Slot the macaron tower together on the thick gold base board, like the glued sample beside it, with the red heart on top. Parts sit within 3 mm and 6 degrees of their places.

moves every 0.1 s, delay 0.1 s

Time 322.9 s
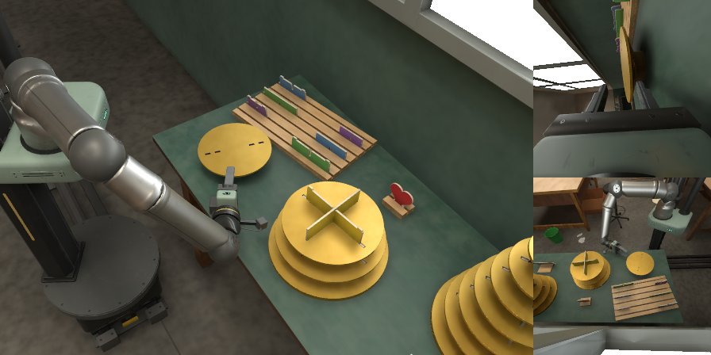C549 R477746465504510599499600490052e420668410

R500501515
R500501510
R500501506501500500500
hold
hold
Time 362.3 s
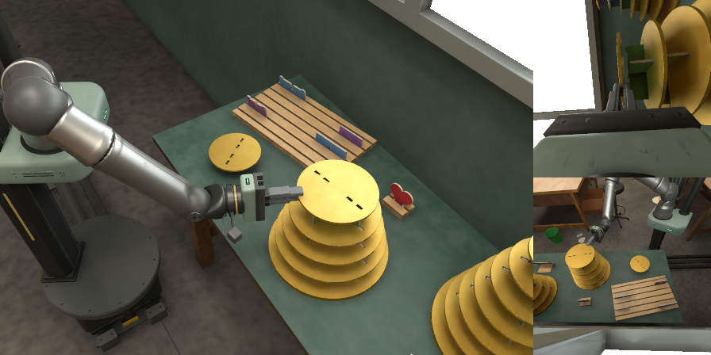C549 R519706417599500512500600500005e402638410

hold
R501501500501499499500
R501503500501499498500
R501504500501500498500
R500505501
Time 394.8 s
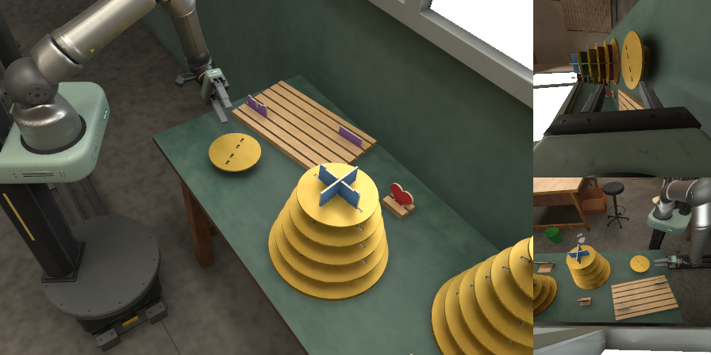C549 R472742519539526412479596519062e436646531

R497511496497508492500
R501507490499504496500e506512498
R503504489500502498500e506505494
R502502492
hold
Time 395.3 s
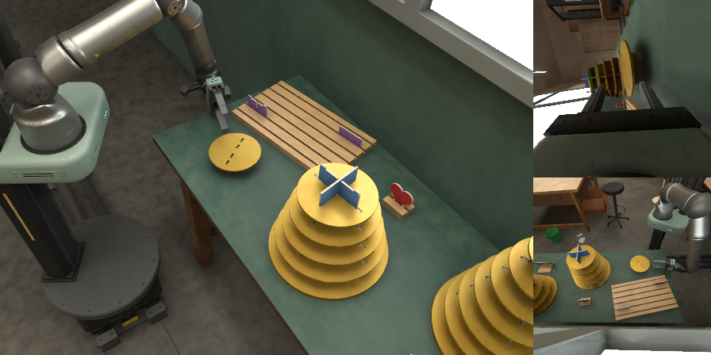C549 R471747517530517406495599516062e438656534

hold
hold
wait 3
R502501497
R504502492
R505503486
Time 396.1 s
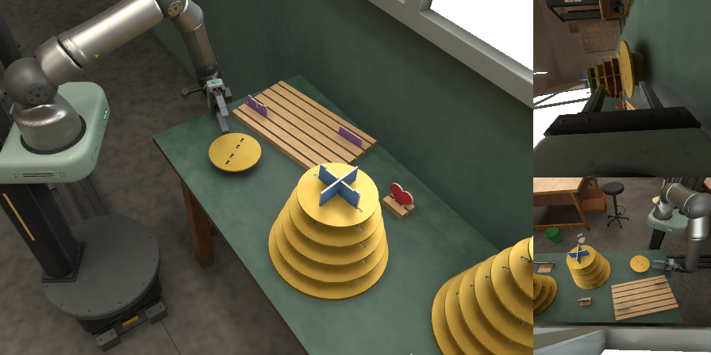C549 R471748515530517406495599516062e438656533

R506503484
R505502486
R503502490
R502501495
hold
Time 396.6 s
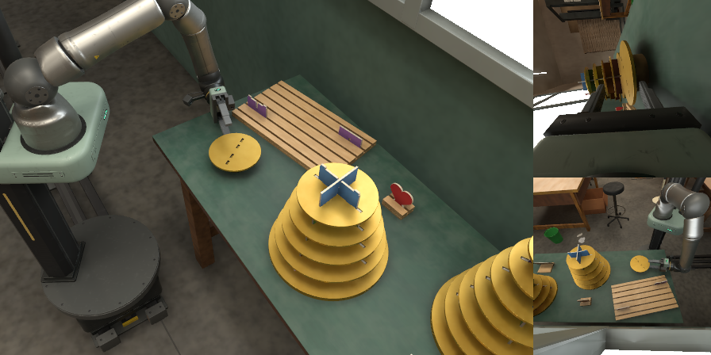C549 R474749508530517406495599516062e440656530

hold
hold
R500500500500500500460
R500500500500500500460
R500500500500500500460
R500500500500500500476
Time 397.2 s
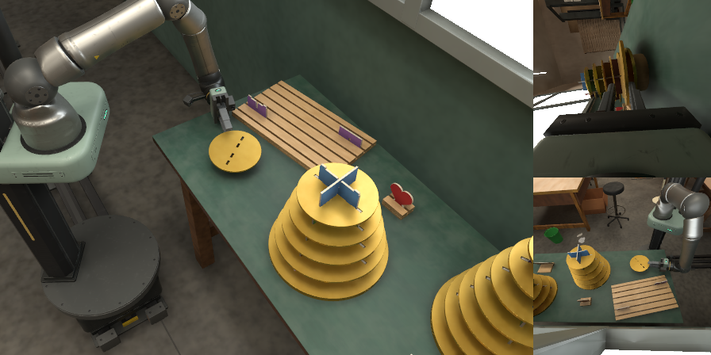C549 R474749508530517406495599516014e441656530

hold
hold
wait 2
R500493499
R501485498500499500500
R504474493499497500500
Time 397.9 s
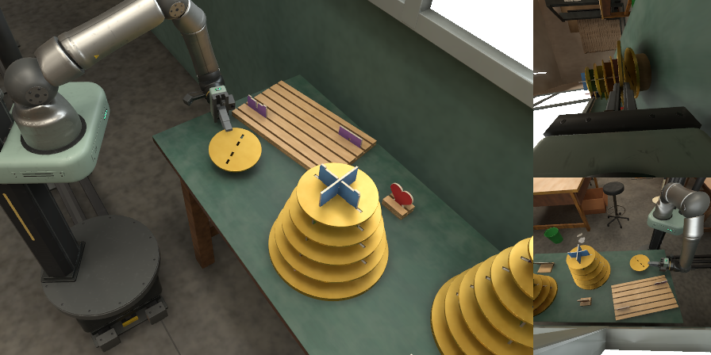C549 R474747508530517406495598516005e440655530

R508464487499495499500
R511458480499492499500
R514457475498490499500
R516458471498489498500e487460475
R517459469498488498500e486461472
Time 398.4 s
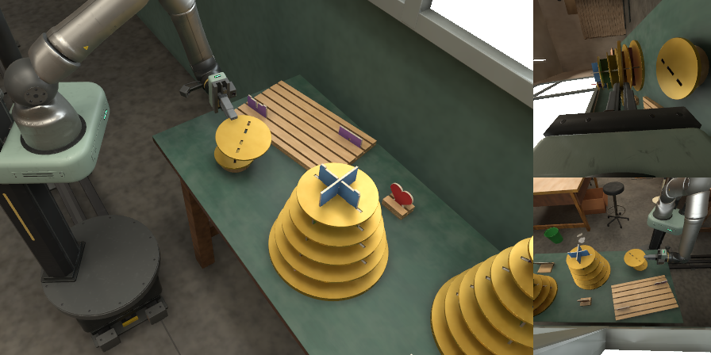C549 R480726498544515411494599514005e435636523

R517461468499487498500
R518462468499487498500
R519464466498487498500
R520466465498487498500
R521468464498486498500
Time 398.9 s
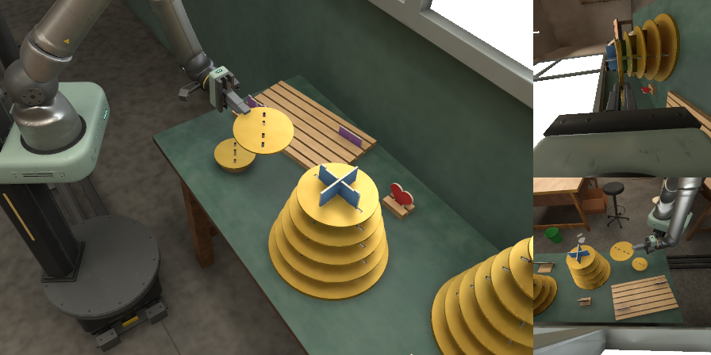C549 R490705479565511425494599510005e425616507

R522470462498486498500
R523474461498485498500
R524477460499485498500
R524481459499485498500
R525486458498484498500
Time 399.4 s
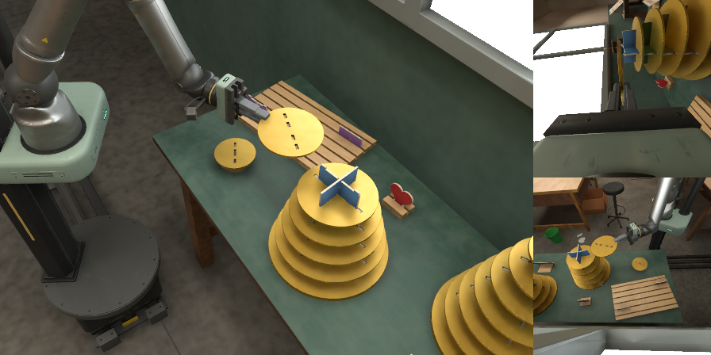C549 R502690457584507445496600506005e415605491

R526490458498484497500
R527494457498484497500
R528498457498484498500
R527502458499485498500
R524508462499487498500
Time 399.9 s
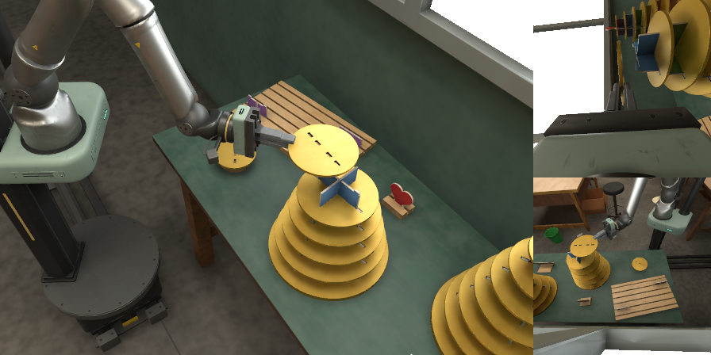C549 R517687431597502475499600501005e419609469

R520513469499489498500
R512515482500493499500
R505513493500497499500
R502507499
hold
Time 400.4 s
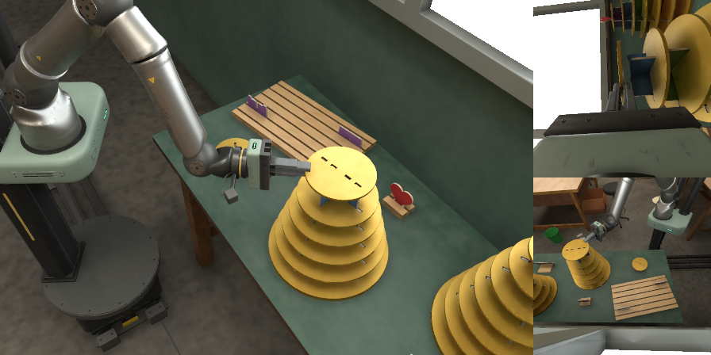C549 R523693422599500487500600500005e426617460

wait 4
R500500500
hold
hold
R499502499
R499505499
R500506499
R500506499500499500500
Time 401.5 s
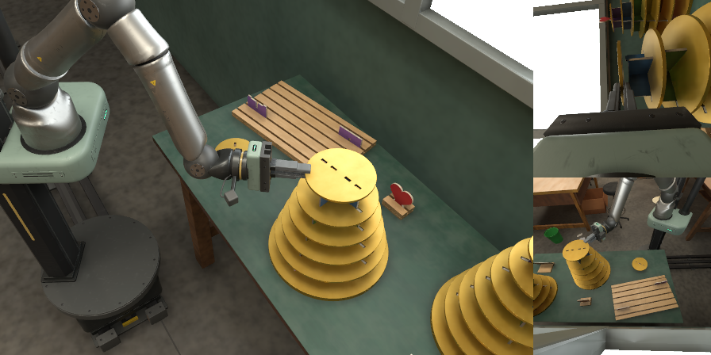C549 R523694422599500486500600500005e427618459

R500505500
R500504500
R500504500500500501500
R500504500501500503500
R500503500
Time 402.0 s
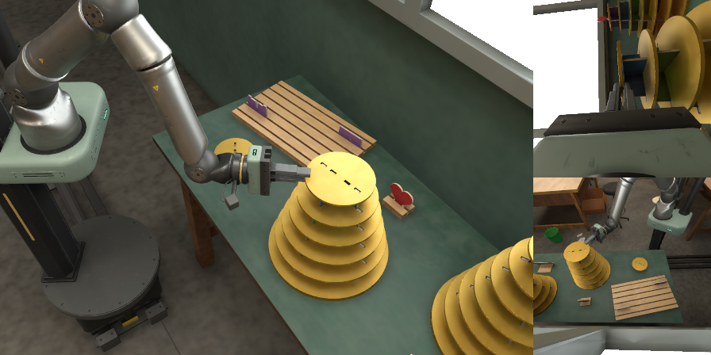C549 R523697422599500487500600500005e428619458

R500503500500500502500
R500503500500500502500
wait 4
R500500500500500500500
hold
hold
hold
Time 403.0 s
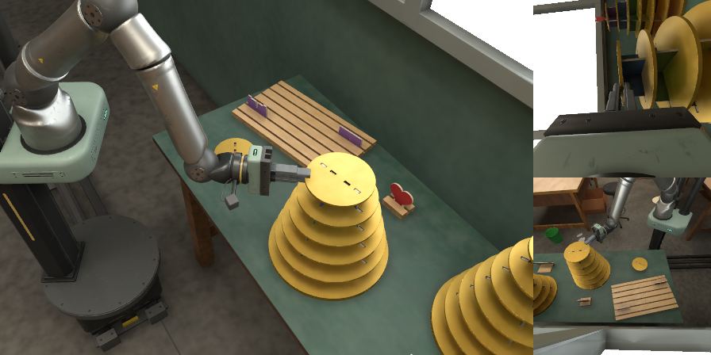C549 R523697422599502487498600500005e428619458

R500500500500500500515
hold
hold
hold
R498501500500500501500
R492502501500500502500
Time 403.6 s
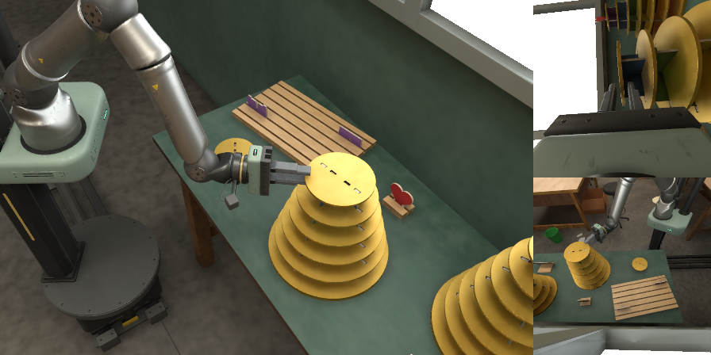C549 R523697422599502487498600500020e428619458

R485503504500500503500
R479503510499500505500
R477506519498498510500
R479511530497497517500
R481515537496496523500
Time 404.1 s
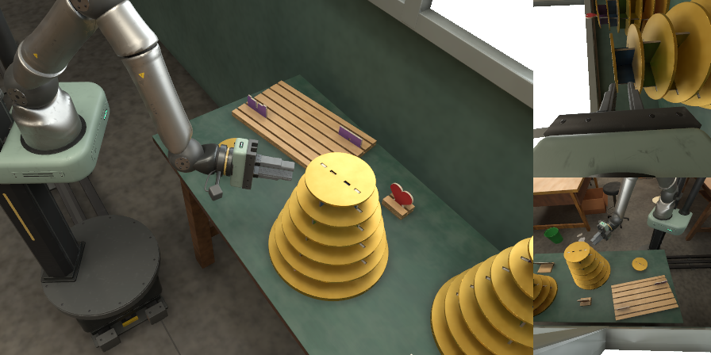C549 R513700428598515489485599498020e423613461

R482516541496495525500
R483517542495495526500
R485518546494495525500
R486518548493495523500
R488519549492495521500
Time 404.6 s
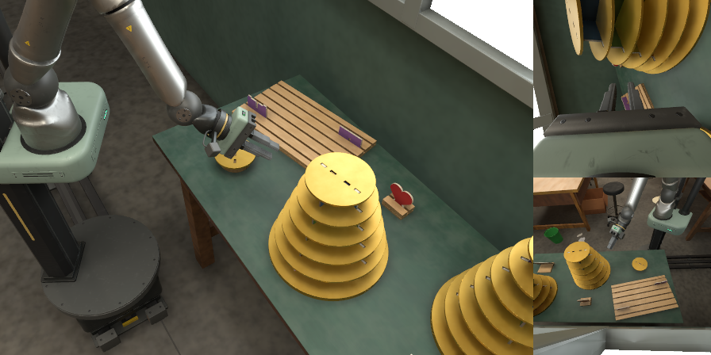C549 R504709452582557493443581486020e410601475

R489519551491494519500
R491519551491494516500
R492518550490494514500
R493518550490494513500
R493518550490493512500
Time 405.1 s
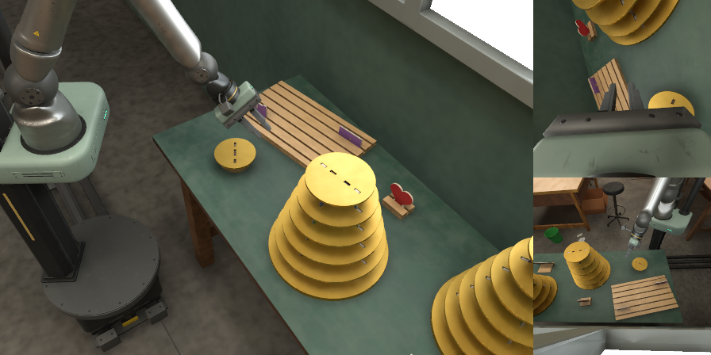C549 R499720480561579489423555467020e409601495

R494518549490493511500
R495518550490493510500
R496518550490493509500e498520545
R496517550490493508500
R496517549490493508500
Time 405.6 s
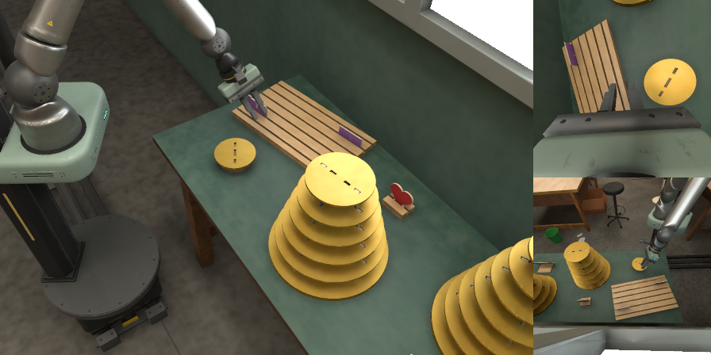C549 R496730508546587481420531448020e409610523

R496518550490493508500
R497519549490493508500
R497519547491493508500
R496518543492493507500
R497517534493494506500
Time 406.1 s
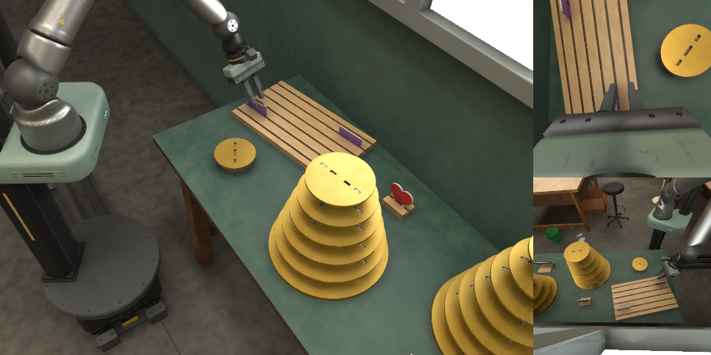C549 R495740535536588470425507434020e409624542

R498514522495496504500
R500510511
hold
R500501501500500500500
hold
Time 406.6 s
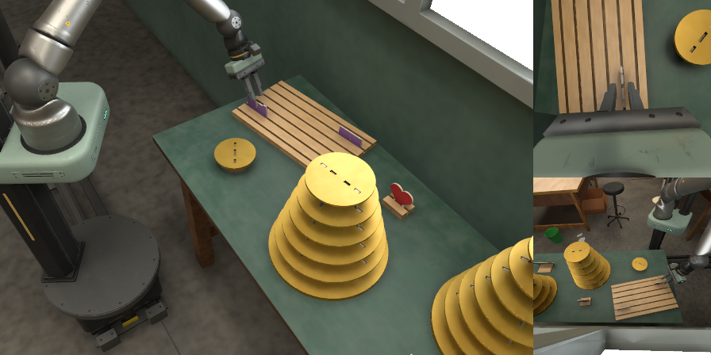C549 R494745543533588466428500430020e410632548

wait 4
R500504499
R500509499501500500500
R500516499
R500520499
R500517501
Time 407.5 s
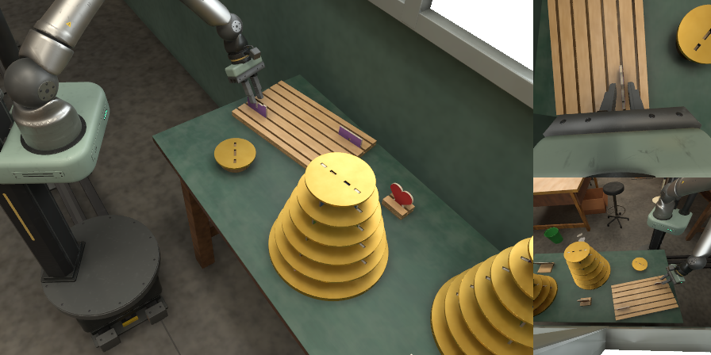C549 R494749543533588466428500430020e411634549

R500511500
R500505500
R500502500
hold
hold
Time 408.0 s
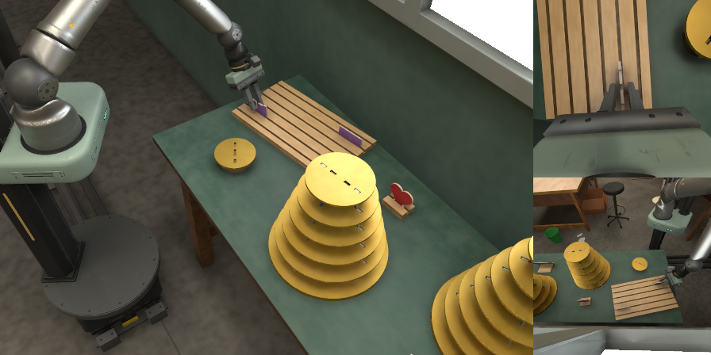C549 R494754543533588467428500430020e413638551

R500500500500500500480
hold
hold
hold
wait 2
R500494500
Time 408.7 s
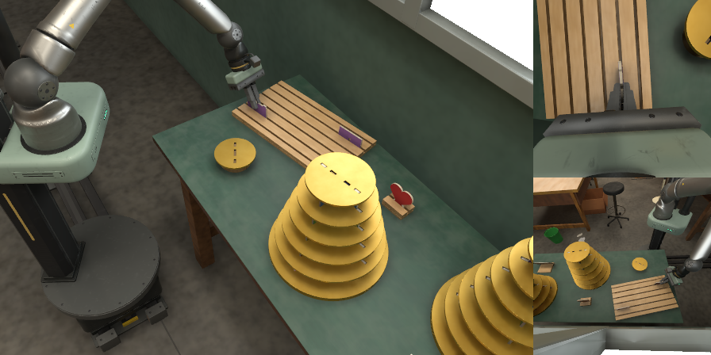C549 R494754543533588467428500430004e413638551

R501486499
R502474494
R505465487e498474482
R508461478
R512462470
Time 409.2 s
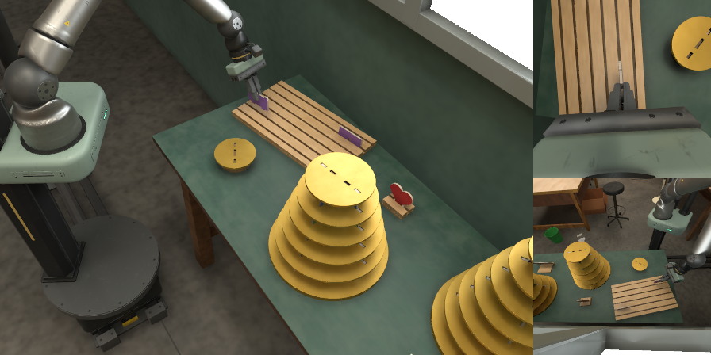C549 R496742539533588467429500430004e411630546

R513464465
R514466463500501500500
R515467462
R515469460
R515470459499501500500
